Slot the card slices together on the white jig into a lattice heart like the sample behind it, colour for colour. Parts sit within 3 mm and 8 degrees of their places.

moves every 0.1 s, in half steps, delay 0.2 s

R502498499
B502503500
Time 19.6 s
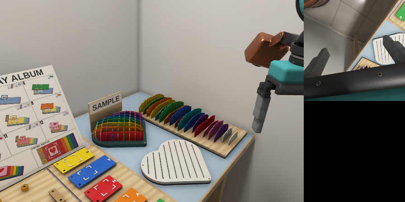C526 R570558341500600500400500497110

B507509500
R501498497 B515519500
B522529500
B529539500
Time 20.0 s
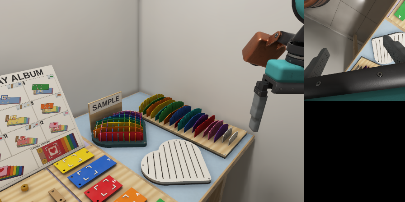C526 R567558343500600500400500497110

B534546500
B539551500
B541554500
B543556500
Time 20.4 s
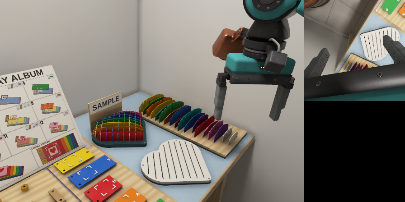C526 R549558356500600500400500497110

B542556500
B541554500
B537549500
B533543500
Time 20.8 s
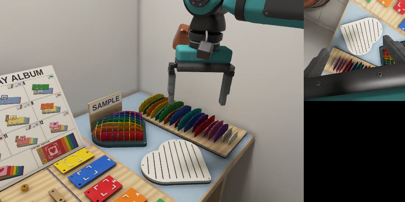C526 R526559372500600500400500497110

B527535500
B520527500
B513517500
hold
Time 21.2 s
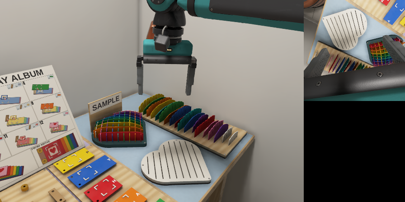C526 R510559384500600500400500497110

hold
hold
hold
hold
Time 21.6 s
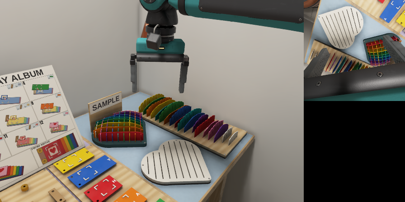C526 R509558384500600500400500497110

hold
hold
R506500503500492500460
R513504511500482500460
R526510524500464500460
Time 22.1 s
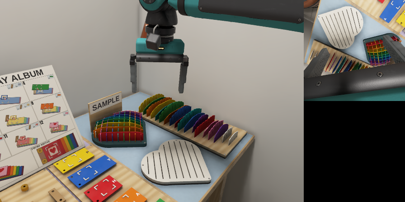C526 R509558385500600500400500496102

R537514537500448500460
R548518547500434500460
R550520553501426502470
R554522555501422502500
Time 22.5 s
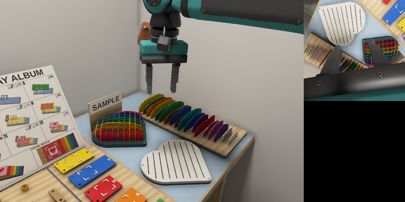C526 R513561389500600499404500473031

R555522557501420502500
R557524556502420499500
R555524557502420499500
R555522557502420499500
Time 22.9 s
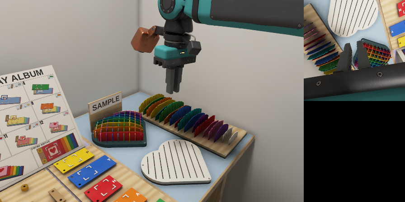C526 R523565400500600499427499432012

R555522557500420500500
R555522557500420500500
R555524557500420500500
R555524557500420500500
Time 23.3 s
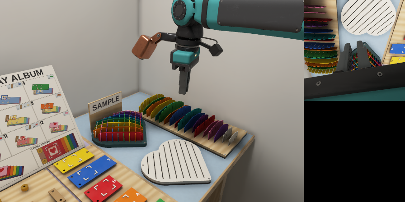C526 R532570410500600500469500405012

R555524557500420500500
R554522555500420500500
R554522555502420499500
R555524557502420499500
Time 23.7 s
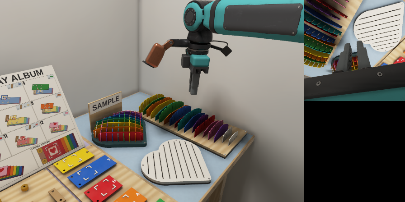C526 R541575421500600499518499402012

R554532555502422499500
R546552548500434500500
R534570534500450500500
R521566518500472500500
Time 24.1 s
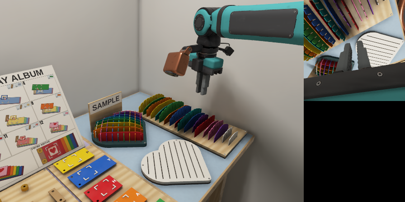C526 R551580431500600500563500422012

R510550506
R504524500502498499500
hold
hold
